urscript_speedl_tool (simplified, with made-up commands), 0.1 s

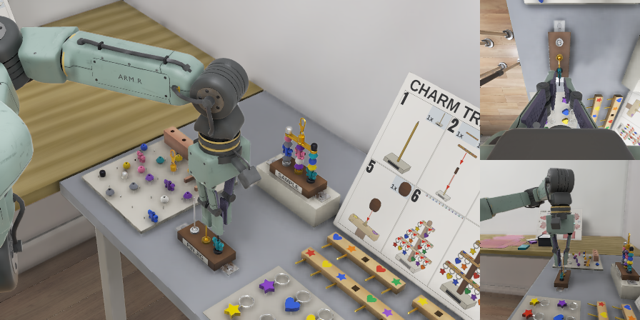R -13 838 945, 1 100 0, 77 0 64, 13. Base. Camera 935, 2 61 79, 100 -2 0

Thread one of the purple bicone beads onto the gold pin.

speedl(in_tool([0.053, 0.017, -0.175, 0.00, 0.04, 0.22]), a=5)
rq_move(226)
set_base([0.000, 0.000, 0.00])
